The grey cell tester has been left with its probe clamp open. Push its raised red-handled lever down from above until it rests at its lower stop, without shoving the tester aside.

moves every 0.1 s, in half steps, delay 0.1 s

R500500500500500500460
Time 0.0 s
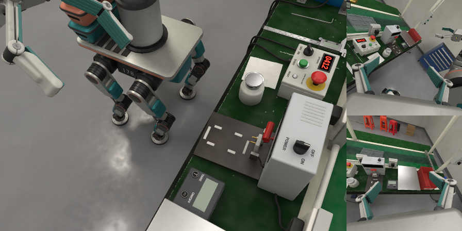C558 R470577320561558446463461416144e370597356 L533594446485546413411456492144e586607562

R509514506503500498460
R525534516508498497460
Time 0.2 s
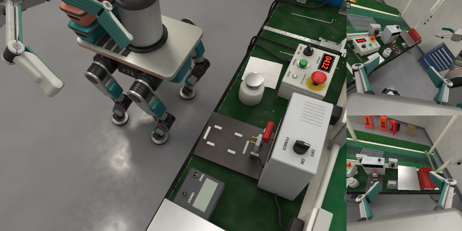C558 R470577320561558447463462415136e370598356 L533594447485546413411456492144e586607562

R543560528512496493460
R558580534516494491460
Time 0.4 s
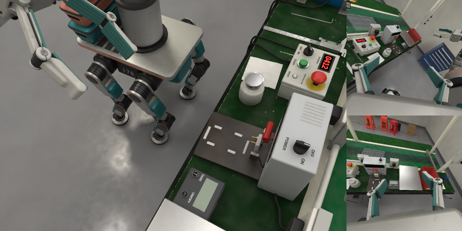C558 R474582322562559449463465414101e369599356 L533594446485546413411456492144e586607562

R568590537519492488460
R573596538522492489460
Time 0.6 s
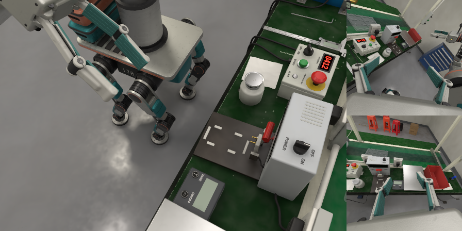C558 R479589325565560453464470412062e369601357 L533594446485546413411456492144e586607562

R576596535520492490460
R578596531519492488460
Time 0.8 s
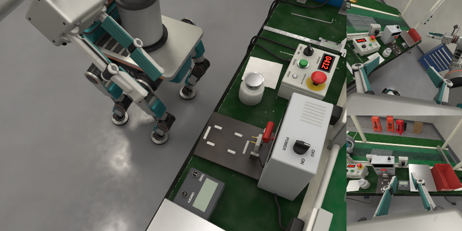C558 R486598329568561458465477409023e370602357 L533594446485546413411456492144e586607562

R582594529517492490477e508500491
R582594526519494488500e516492485
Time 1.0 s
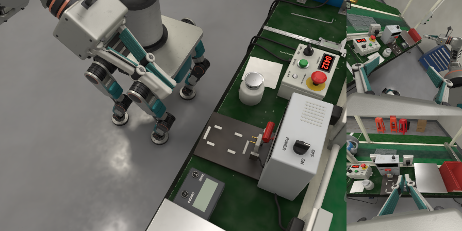C558 R493606331571560463466483407000e370603356 L533594446485546413411456492144e586607562

R584594525517494490500e522484479
R584594522517494490500
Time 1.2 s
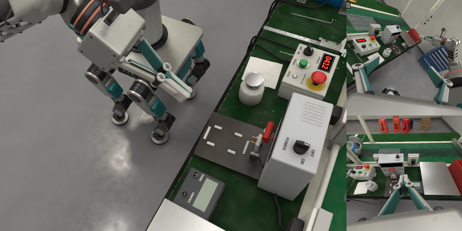C558 R500614333573560467467489406000e372601354 L533594447485546413411456492144e586607562

R584592519516494491500
R583592518516494491500e550478463
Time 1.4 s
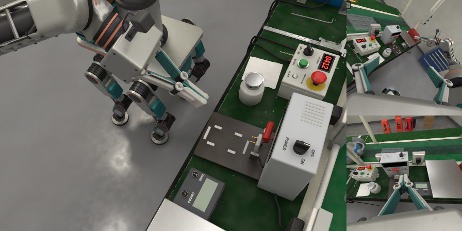C558 R507622335575560472469495405000e376599352 L533594446485546413410456492144e586607562

R584588515516494491500e553474460
R580584513513494490500
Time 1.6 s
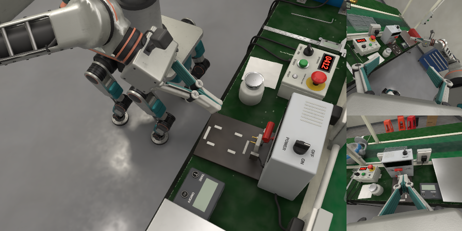C558 R515630337577559476470500405000e380597348 L533594446485546413411456492144e586607562

R570570510511494492500
R556558508510496493500
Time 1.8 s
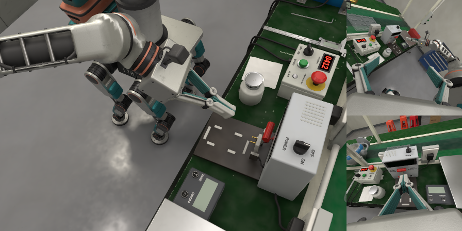C558 R520635337578558478471503404000e383595346 L533594446485546413411456492144e586607562

R538538504
hold
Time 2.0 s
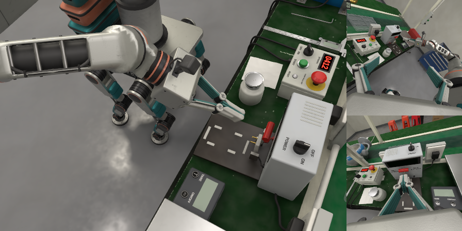C558 R525641338580557481472507404000e390590342 L533594446485546413411456492144e586607562

R506506501
hold
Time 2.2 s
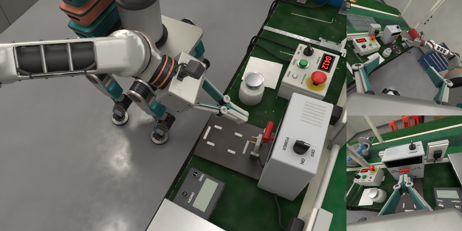C558 R526641338580557482472507404000e391590342 L533594446485546413411456492144e586607562

hold
R504500499
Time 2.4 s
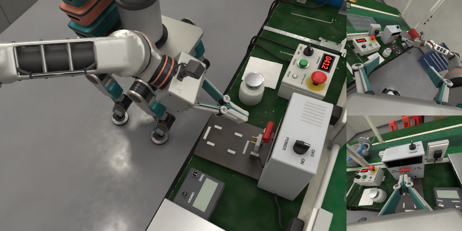C558 R526642338580557482473507404000e391590342 L533594446485546413411456492144e586607562

R527498492
R551498484
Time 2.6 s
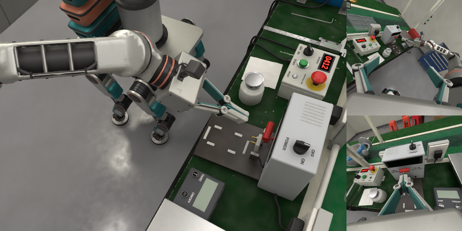C558 R527641338580557482473507404000e392589341 L533594447485546413411456492144e586607562

R572502479
R576508478
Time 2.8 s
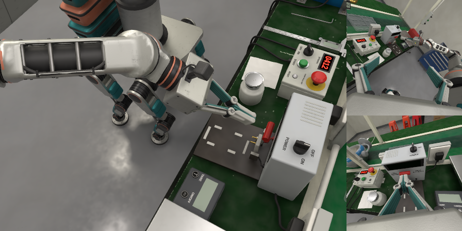C558 R533641336580557482473507404000e399583338 L533594446485546413411456492144e586607562

R560512483
R538516487
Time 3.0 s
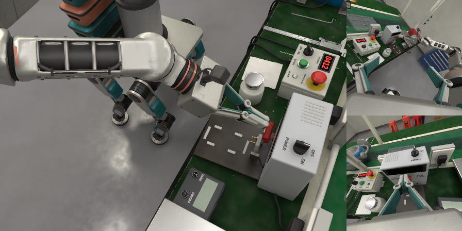C558 R539642335580557482473507404000e407579337 L533594446485546413411456492144e586607562

R517518492
R506518498500500500500
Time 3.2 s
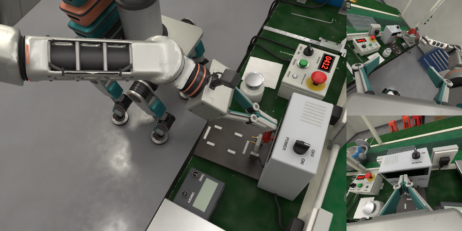C558 R541644334580557482473507404000e409578336 L533594446485546413411456492144e586607562

R500514500
R496510501
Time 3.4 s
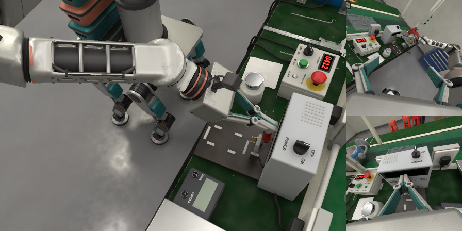C558 R541645334580557482473507404000e411578336 L533594446485546413411456492144e586607562

R486506505501500502500
R477506510
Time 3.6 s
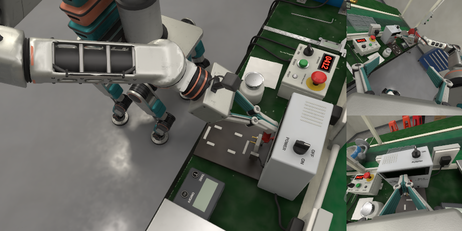C558 R541645334580557482473507404000e410579336 L533594447485546413411456492144e586607562

R465510516501500504500
R451516522502500506500
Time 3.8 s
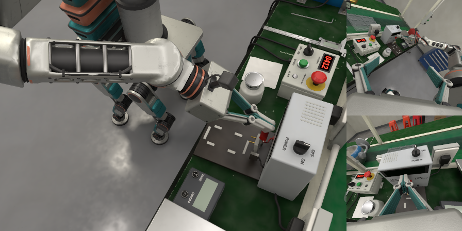C558 R539645335580557482473507404000e407580336 L533594447485546413411456492144e586607562

R434528529503500508500
R424540535503500508500
